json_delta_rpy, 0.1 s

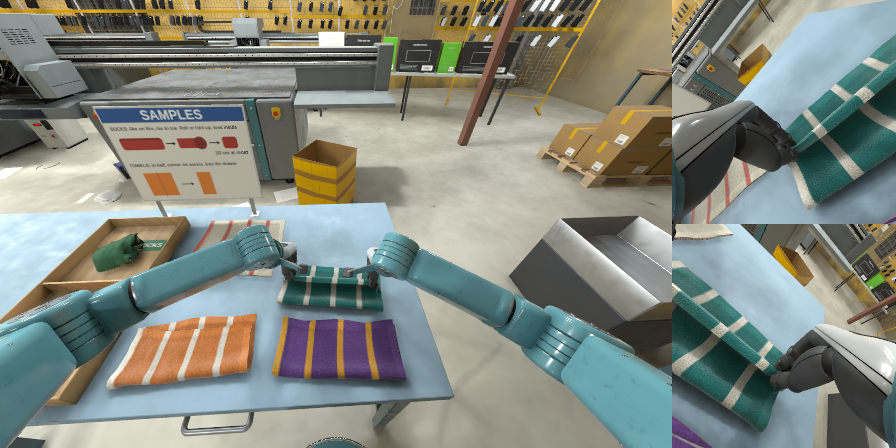R 493 -98 866, -10 1 -100, 99 -7 -10, 0, tips 15 37 125, 22 51 126, 6 50 125. L 513 126 865, -10 0 -100, -99 8 10, 0, tips 17 -37 124, 22 -51 126, 7 -50 125. Base. Head 0 42. Camera 147 0 1384, 74 0 -67, 0 -100 0

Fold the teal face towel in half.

{"right": {"position": {"x": 5.2, "y": -0.4, "z": -4.2}}, "left": {"position": {"x": 5.0, "y": -0.4, "z": -3.7}}}
